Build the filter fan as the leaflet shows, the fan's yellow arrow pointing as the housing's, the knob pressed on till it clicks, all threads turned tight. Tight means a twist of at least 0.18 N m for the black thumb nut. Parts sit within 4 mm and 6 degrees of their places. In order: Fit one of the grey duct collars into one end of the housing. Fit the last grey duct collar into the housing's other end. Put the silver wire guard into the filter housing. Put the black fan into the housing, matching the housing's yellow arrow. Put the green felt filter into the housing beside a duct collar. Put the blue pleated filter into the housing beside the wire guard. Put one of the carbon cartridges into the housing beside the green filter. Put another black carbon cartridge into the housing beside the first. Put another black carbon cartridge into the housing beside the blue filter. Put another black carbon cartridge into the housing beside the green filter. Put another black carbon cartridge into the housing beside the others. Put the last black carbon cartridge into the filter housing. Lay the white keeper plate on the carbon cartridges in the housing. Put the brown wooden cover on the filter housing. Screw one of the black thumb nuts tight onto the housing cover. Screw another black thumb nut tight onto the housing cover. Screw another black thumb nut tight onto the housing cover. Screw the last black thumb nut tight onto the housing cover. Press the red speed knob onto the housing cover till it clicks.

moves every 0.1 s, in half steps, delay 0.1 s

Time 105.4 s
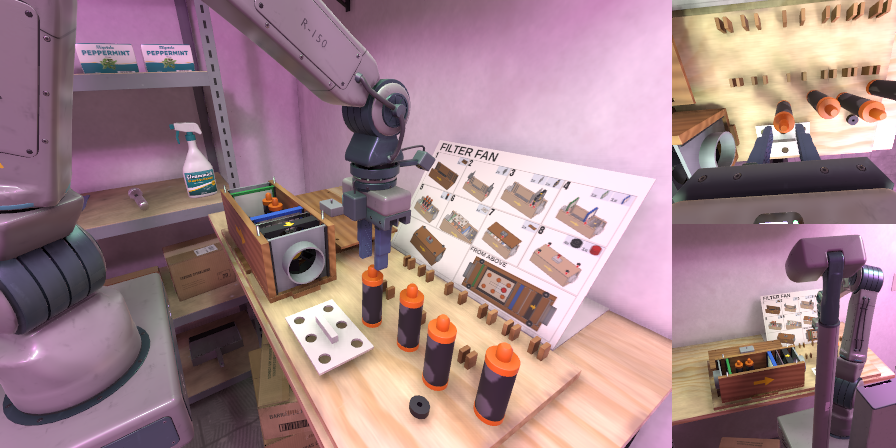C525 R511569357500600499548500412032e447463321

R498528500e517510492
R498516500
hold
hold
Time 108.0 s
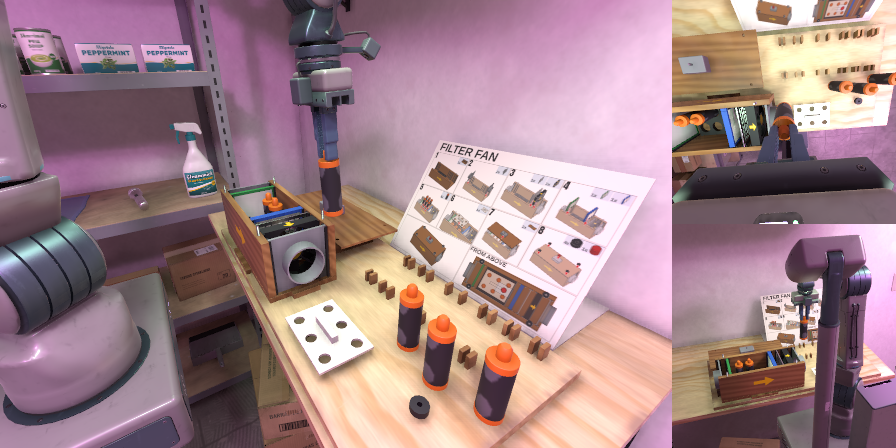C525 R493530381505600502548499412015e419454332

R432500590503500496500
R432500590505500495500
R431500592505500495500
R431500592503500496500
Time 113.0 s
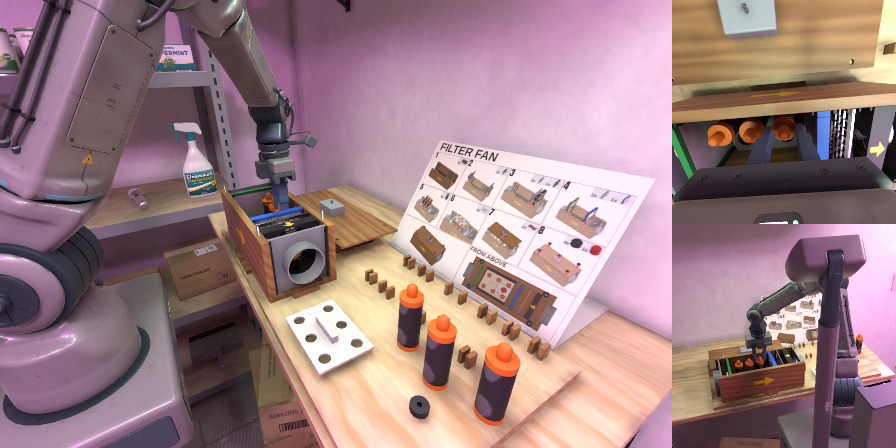C525 R464571424500600500548499412032e452468349

R502456498
R505438493e479482475
R512432483e476482469
R529448463
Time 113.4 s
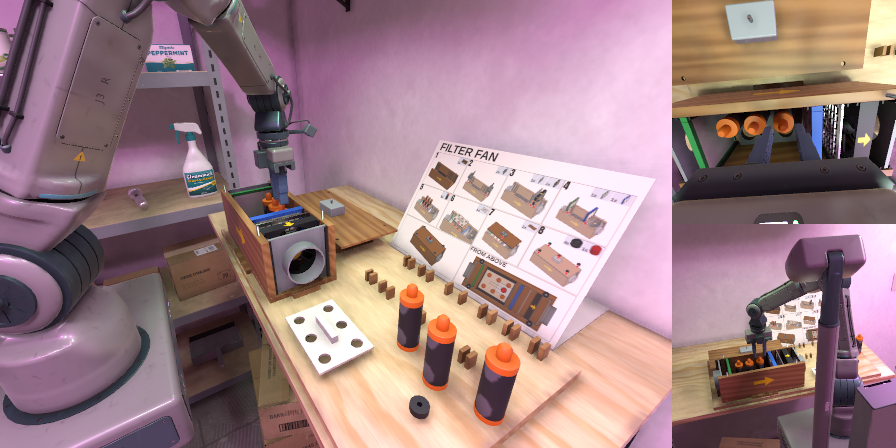C525 R465563423500600500548500412032e449466346

R542470443
R554488424
R564496416
R568500412e490492454
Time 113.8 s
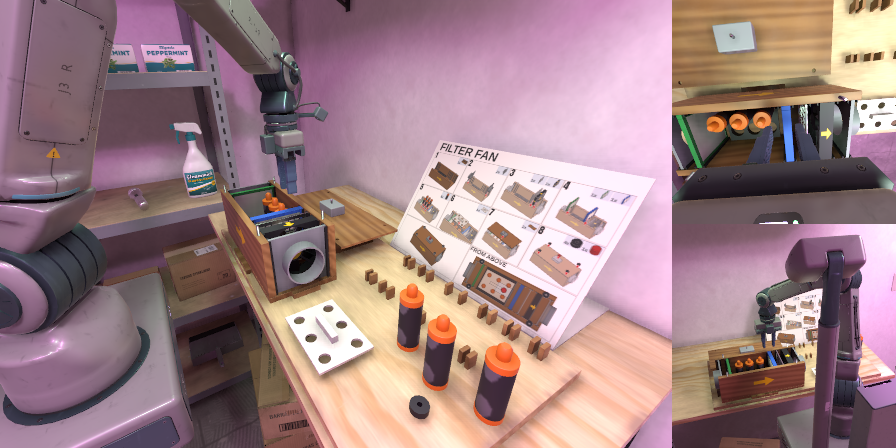C525 R473556412500600500548500412032e443462337

R568502412
R566502412
R564500412
R566500412
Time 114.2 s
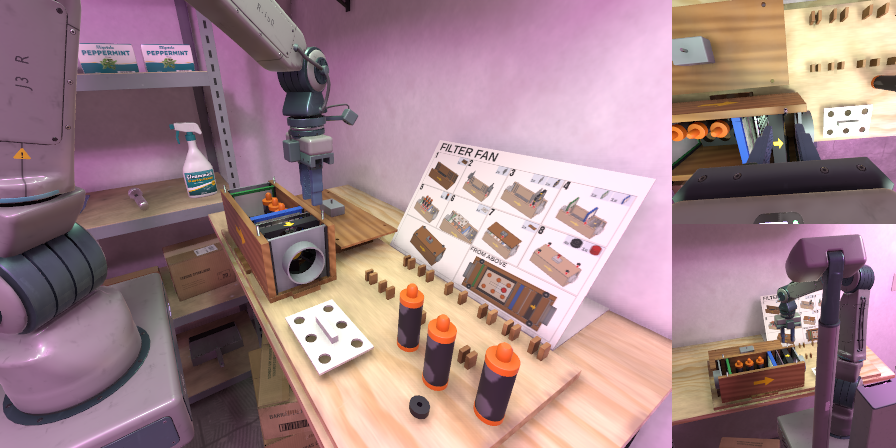C525 R487556394500600500548500412032e441460328

R568500412e509506463
R568500412e513508461
R566500412e515510464
R566500412e517512464
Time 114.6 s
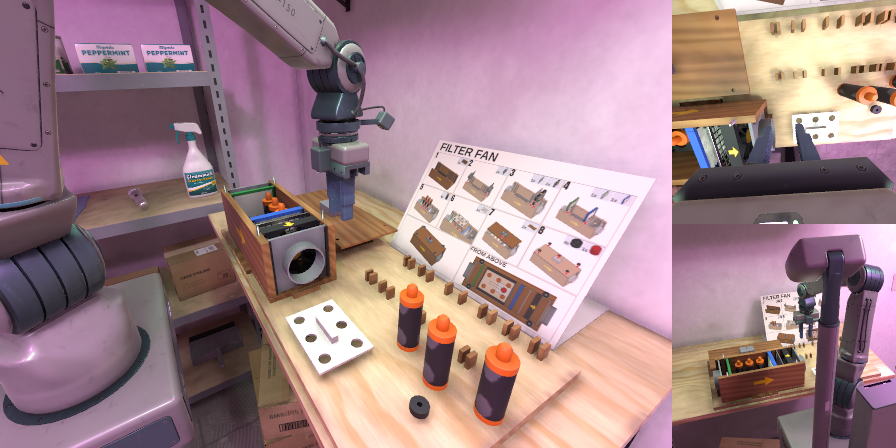C525 R501556375500600500548500412032e442461321

R566500412e521516462
R568500412e525518463
R566502416e527520463
R556514429e528520467
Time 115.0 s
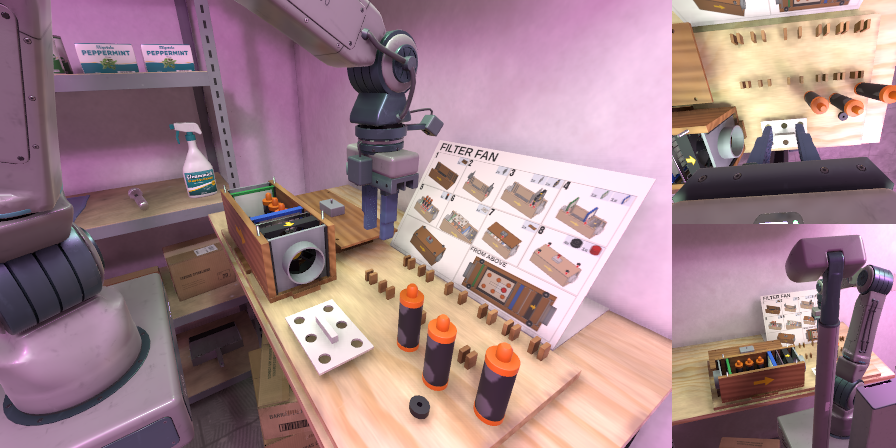C525 R515556356500600500548500412032e446464313

R542526445e528522471
R525538467
R512540485
R503526496
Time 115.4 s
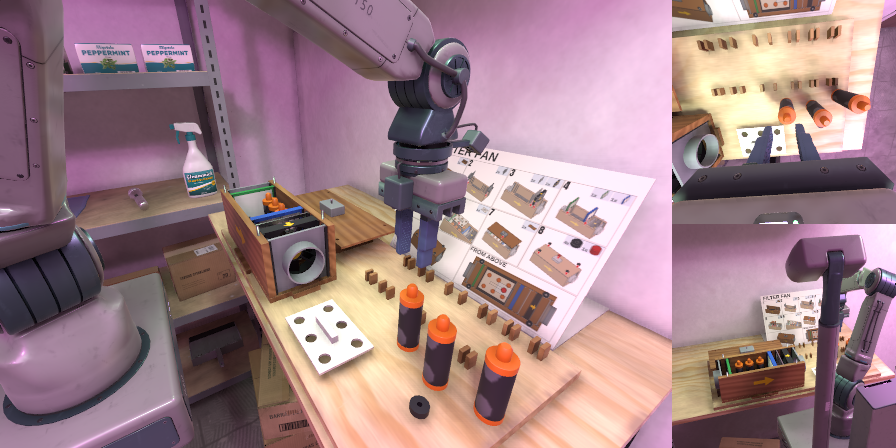C525 R524561344500600500548500412032e452469306

R500510500
hold
hold
hold
